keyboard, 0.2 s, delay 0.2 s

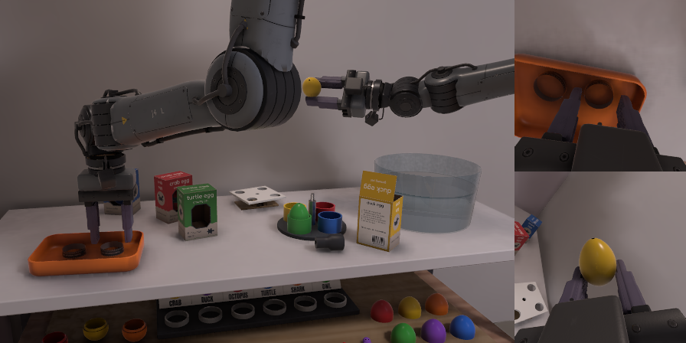R 129 94 1096, -94 -3 34, 21 -82 53, 39. L -271 335 820, 0 100 0, 99 0 13, 49. Base. Camera 371, 0 25 97, 100 0 0

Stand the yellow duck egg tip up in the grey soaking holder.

R> x10 L> d32 r32 w21 k1 j3 z3
